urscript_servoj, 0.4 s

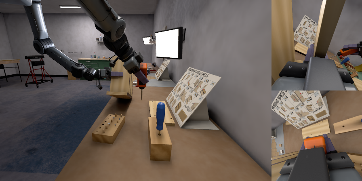R joints 50 45 -85 100 -16 -47 132, 562 -158 1115, 67 13 -73, -32 -84 -44, 46. L joints -3 21 -39 80 20 21 45, 512 118 1081, 93 -38 1, -35 -85 39, 22. Torso joints 735. Base. Camera 333 -717 1227, 30 91 -28, 95 -31 2
servoj([0.8735, 0.7778, -1.4911, 1.7470, -0.2860, -0.8284, 2.3088]) # right
rq_move(130) # right
servoj([-0.0599, 0.3612, -0.6792, 1.3936, 0.3541, 0.3679, 0.7832]) # left
rq_move(195) # left
set_torso([0.735])
set_base([0.000, 0.000, 0.0000])

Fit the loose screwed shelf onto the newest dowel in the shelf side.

servoj([0.9534, 0.7489, -1.4056, 1.6289, -0.7089, -0.8948, 2.3686]) # right
rq_move(157) # right
servoj([0.0052, 0.2073, -0.7899, 1.1097, 0.4715, 0.5150, 0.5259]) # left
rq_move(255) # left
set_torso([0.736])
